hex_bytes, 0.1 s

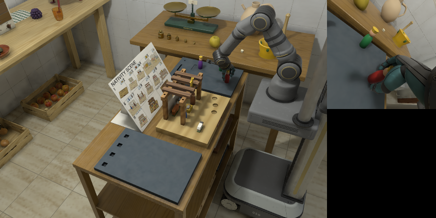R 323 993 1364, 1 100 0, 73 -1 68, 44, tips 12 11 104, 18 67 105, 3 67 105. Base. Camera 1052, -3 67 74, 100 5 0

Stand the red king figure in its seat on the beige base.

80080080080080080092580081A8008007E68008007E6800800800800
